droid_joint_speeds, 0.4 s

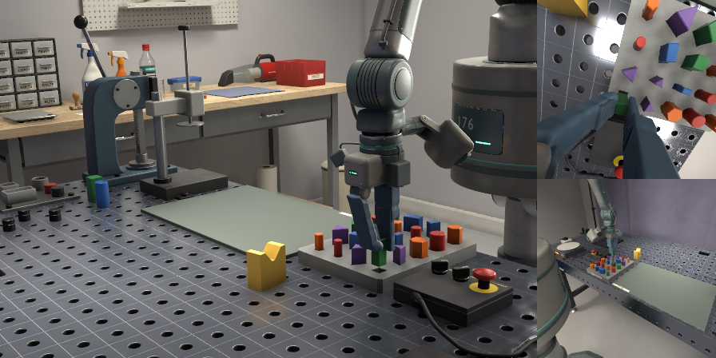R joints -24 62 91 1 28 -80, 558 239 69, -3 -1 -100, -97 -23 3, 15. Torso joints 404. Base. Camera 1148 1090 425, -41 -88 -24, -90 43 -4

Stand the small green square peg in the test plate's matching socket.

[0.00, 0.02, -0.01, 0.00, -0.01, 0.00, 1.00, 0.000, 0.000, 0.000, 0.000]
